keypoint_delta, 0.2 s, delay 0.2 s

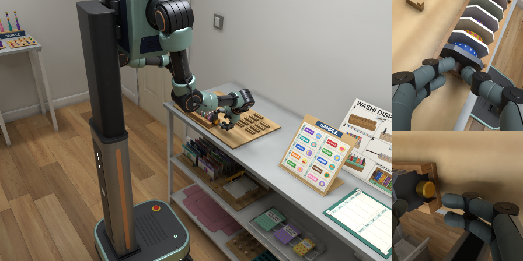R 164 892 1424, -33 85 41, 53 53 -67, 43, tips 0 -68 145, 12 -8 133, -12 -8 133. L -1 877 1634, 44 77 -47, -45 -26 -85, 12, tips 0 13 145, 12 -11 147, -12 -22 147. Base. Camera 943, 2 55 84, 100 -4 0

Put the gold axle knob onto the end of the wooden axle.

R504508500501501497497497504t500501500i500500501m500500500 L498505499505501506501498498t500500500i500500500m500500500 B500500500
